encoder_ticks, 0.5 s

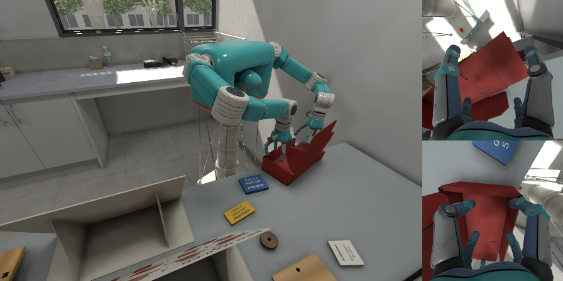R joints 78 40 -86 110 74 -75 -48, 398 -111 103, 8 0 -100, -72 69 -6, 78, tips 0 -46 123, 46 0 123, 0 46 123, -45 0 123. L joints 50 39 -57 102 -115 89 158, 425 157 68, 0 -9 -100, -6 99 -9, 126, tips 0 72 123, 73 0 123, 0 -73 123, -73 0 123. Torso joints 496. Base. Camera 687 -786 630, -61 56 -57, 68 74 0
2931,2503,1065,3299,2893,1192,1499,78,0,-46,123,46,0,123,0,46,123,-45,0,123,2617,2497,1401,3210,735,3061,3840,126,0,72,123,73,0,123,0,-73,123,-73,0,123,496,0,0,2048

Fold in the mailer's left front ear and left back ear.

2924,2460,1066,3257,2917,1190,1480,96,0,-56,123,56,0,123,0,56,123,-56,0,123,2617,2497,1401,3210,735,3061,3840,126,0,72,123,72,0,123,0,-73,123,-72,0,123,496,0,0,2048
